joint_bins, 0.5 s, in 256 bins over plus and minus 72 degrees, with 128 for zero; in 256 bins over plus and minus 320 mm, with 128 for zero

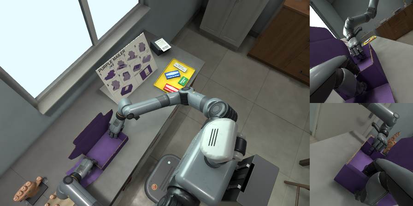R joints 39 30 -52 91 74 -59 -40, 519 24 34, -1 6 -100, 3 100 6, 22, tips 17 29 122, 25 67 124, 6 68 124, -14 67 121. L joints 15 39 -8 82 98 -81 -77, 518 249 39, 0 -37 -93, -17 92 -36, 0, tips 17 -40 123, 24 -53 125, 6 -45 64, -14 -43 57. Torso joints 684. Camera 189 248 1232, 19 -40 -90, -83 -55 6

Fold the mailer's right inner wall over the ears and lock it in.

122 131 134 130 137 132 118 1 128 130 127 128 126 127 128 126 128 128 127 128 128 128 128 129 128 128 128 0 128 128 128 128 128 128 128 128 128 128 128 128 128
